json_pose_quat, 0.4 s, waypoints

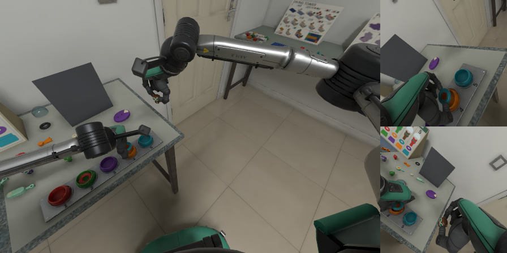R 519 -17 190, 0 0 -100, 82 57 0, 9, tips 17 29 106, 18 63 108, 6 44 66, -10 41 58, -21 41 53. L 461 123 39, 0 1 -100, -100 -9 0, 20, tips 18 -23 106, 17 -70 107, 6 -45 65, -10 -42 58, -22 -41 53. Base. Head -14 42. Camera 136 -20 490, 63 -18 -76, -24 -97 3
{"right": {"position": [0.519, -0.017, 0.190], "rotation": [0.002, 0.461, 0.887, 0.001], "gripper": 0.009, "thumb": [0.017, 0.029, 0.106], "index": [0.018, 0.063, 0.108], "middle": [0.006, 0.044, 0.066], "ring": [-0.010, 0.041, 0.058], "little": [-0.021, 0.041, 0.053]}, "left": {"position": [0.461, 0.123, 0.039], "rotation": [0.005, -0.737, 0.675, 0.004], "gripper": 0.020, "thumb": [0.018, -0.023, 0.106], "index": [0.017, -0.070, 0.107], "middle": [0.006, -0.045, 0.065], "ring": [-0.010, -0.042, 0.058], "little": [-0.022, -0.041, 0.053]}, "base": [0.000, 0.000, 0.000], "head": [-0.245, 0.734]}

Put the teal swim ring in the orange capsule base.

{"right": {"position": [0.519, -0.017, 0.191], "rotation": [0.000, 0.461, 0.887, 0.000], "gripper": 0.005, "thumb": [0.017, 0.031, 0.105], "index": [0.018, 0.060, 0.106], "middle": [0.006, 0.045, 0.066], "ring": [-0.010, 0.042, 0.058]}, "left": {"position": [0.460, 0.123, 0.025], "rotation": [0.005, -0.739, 0.674, 0.001], "gripper": 0.005, "thumb": [0.018, -0.026, 0.105], "index": [0.017, -0.067, 0.107], "middle": [0.006, -0.045, 0.066], "ring": [-0.010, -0.041, 0.059], "little": [-0.021, -0.041, 0.053]}}
